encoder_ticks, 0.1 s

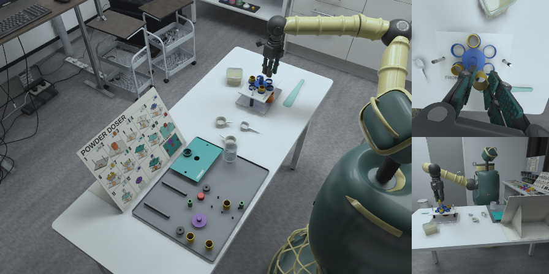R joints 156 62 32 106 -64 -87 43, 639 -469 173, 1 1 -100, -24 -97 -1, 25. Torso joints 385. Base. Camera 160 798 1185, 37 -55 -75, -84 -55 -1
3828,2759,2409,3259,1317,1053,2534,25,385,0,0,2048

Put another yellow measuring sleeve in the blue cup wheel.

3825,2768,2396,3246,1301,1058,2518,16,385,0,0,2048
